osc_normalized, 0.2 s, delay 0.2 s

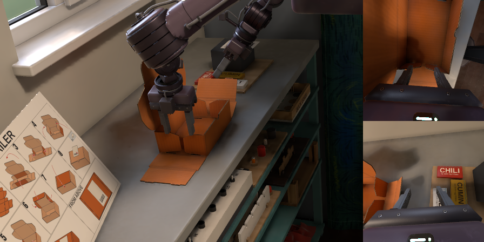R 508 -257 82, 59 21 -78, 21 -97 -10, 66. L 446 117 76, 3 -13 -99, -99 -14 -1, 56. Base. Camera -320 1284 774, 49 -76 -44, -87 -48 -14

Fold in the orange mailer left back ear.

[-0.003, 0.001, -0.017, 0.007, -0.008, 0.000, -0.21, -0.002, 0.001, 0.002, 0.000, 0.000, 0.000, -0.02, 0.000, 0.000, 0.000]
